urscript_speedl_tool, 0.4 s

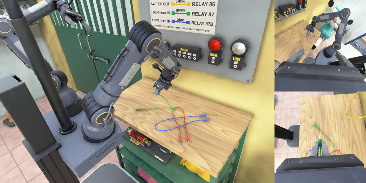R 39 606 900, -37 87 32, 65 0 76, 11. L -332 217 1033, 61 58 -54, -35 -42 -84, 110. Base. Camera 783, -7 54 84, 99 13 0

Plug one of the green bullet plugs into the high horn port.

speedl(in_tool([-0.010, 0.081, -0.120, -0.36, 0.01, 0.65]), a=5) # right
rq_move(255) # right
speedl(in_tool([0.000, 0.000, 0.000, 0.00, 0.00, 0.00]), a=5) # left
rq_move(0) # left
set_base([0.000, 0.000, 0.000])
